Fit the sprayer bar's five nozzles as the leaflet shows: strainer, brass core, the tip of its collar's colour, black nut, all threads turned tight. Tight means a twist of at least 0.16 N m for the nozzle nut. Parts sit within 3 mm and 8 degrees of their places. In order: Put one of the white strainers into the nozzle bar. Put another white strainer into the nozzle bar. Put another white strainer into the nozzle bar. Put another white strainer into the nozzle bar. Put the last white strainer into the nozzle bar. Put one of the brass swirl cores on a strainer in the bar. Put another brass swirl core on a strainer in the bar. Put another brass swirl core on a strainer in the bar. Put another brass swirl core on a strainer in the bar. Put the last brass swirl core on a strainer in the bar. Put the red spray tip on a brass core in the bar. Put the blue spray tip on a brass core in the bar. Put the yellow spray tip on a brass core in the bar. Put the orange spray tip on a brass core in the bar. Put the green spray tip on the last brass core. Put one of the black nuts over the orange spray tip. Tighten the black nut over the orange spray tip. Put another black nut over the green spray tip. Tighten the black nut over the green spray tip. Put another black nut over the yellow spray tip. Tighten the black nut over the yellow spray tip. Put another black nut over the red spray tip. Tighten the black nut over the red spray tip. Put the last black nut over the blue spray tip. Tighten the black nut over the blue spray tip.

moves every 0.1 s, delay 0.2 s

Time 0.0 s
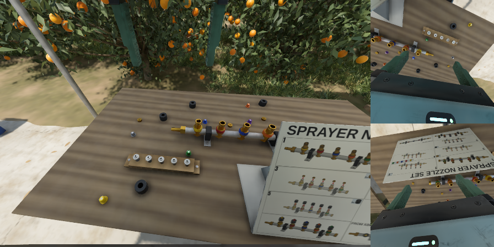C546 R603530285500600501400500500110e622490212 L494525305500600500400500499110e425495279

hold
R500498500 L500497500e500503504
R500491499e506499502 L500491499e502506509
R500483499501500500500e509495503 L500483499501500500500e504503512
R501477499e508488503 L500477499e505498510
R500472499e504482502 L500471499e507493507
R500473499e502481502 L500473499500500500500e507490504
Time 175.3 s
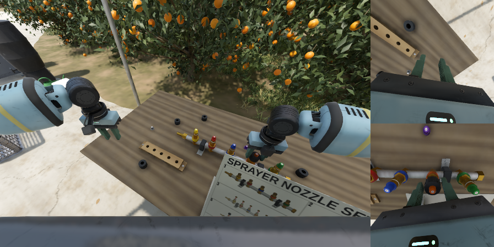C546 R571625315499600500597501477045e631553270 L423609329500600499400500500034e371551274

hold
hold
hold
R500500500500503500500
R500500500500520500500
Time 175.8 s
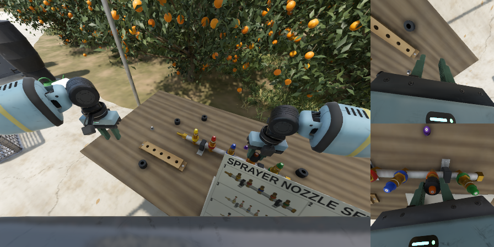C546 R571625316499600500597501478034e631553270 L423609329500600499400500500034e371551274

R499500500500540500500
R499500500500551500500e500500500
R499500500500554500500
R499500500500554500500
R499500501500554500500e500501500
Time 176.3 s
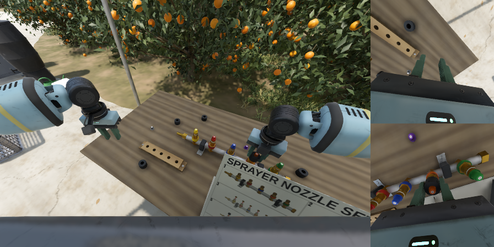C546 R571625315499600500575501434034e631553270 L423609329500600499400500500034e370551274

R498500501500554500500
R498500501500554500500
R498500502500554500500
R498500502500554500500e500500501
R498500502500554500500
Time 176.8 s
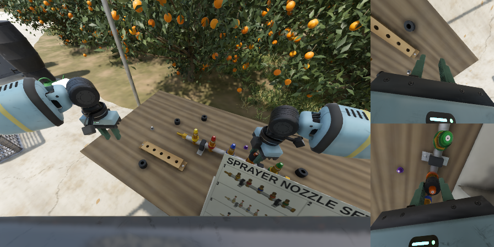C546 R571625315499600500495500400034e632554270 L423609329500600499400500500034e370551274

R498500503500554500500
R499500503501554500500
R499500503501554500500e500500500
R499500503501554500500
R500500503501554500500
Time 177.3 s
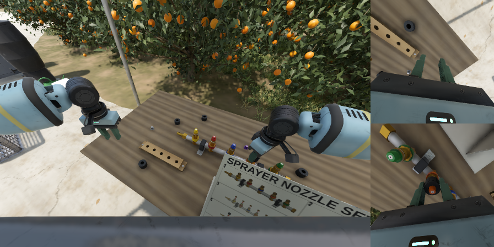C546 R571625315500600500409500458034e632555270 L423609329500600499400500500034e370551274

R500500503501554500500e500501500
R500500503501554500500
R500500503501554499500
R501500503500553499500
R501499503500545499500e499499501
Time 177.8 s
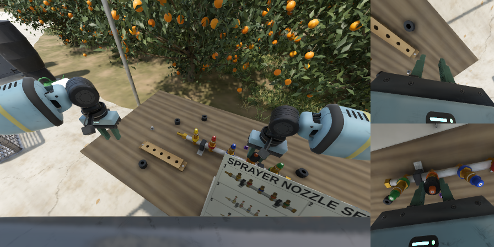C546 R570625315499600500416499554034e632556269 L423609329500600499400500500034e371551274

R501499503500534499500
R501499503500526499500
R500500500500499500500 L500500500
hold
hold
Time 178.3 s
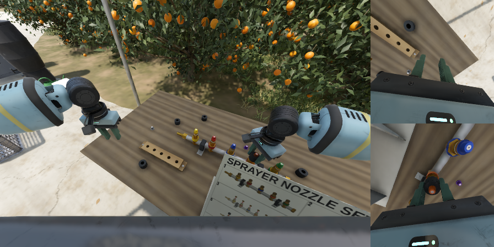C546 R570626315499600500469500595034e632557270 L423609329500600500400500500034e371551274

hold
hold
R500500500500499500516
hold
hold
hold
